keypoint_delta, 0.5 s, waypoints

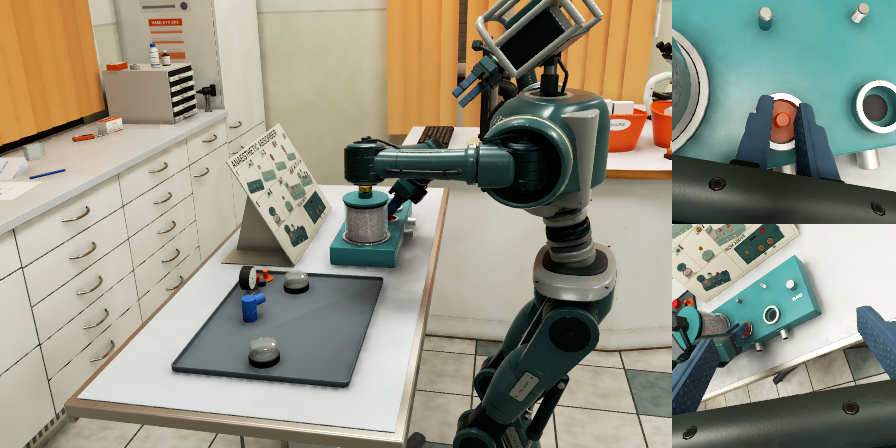R 332 326 1811, -74 67 -4, 31 39 87, 110. L 116 579 1602, -51 80 31, 53 1 85, 18. Base. Camera 659, -1 35 93, 100 4 0

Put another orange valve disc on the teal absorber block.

R500500500 L472410491510501508502502503
